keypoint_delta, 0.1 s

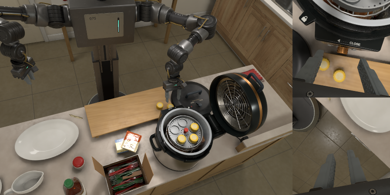R -514 894 679, 0 100 0, -23 0 -97, 22. L 253 993 679, 13 92 -36, -94 0 -33, 62. Base. Camera 1245, 8 82 56, 100 -10 0

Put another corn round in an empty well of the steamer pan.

R500500500501500500501500500 L477550539500499496501500495 B500500500
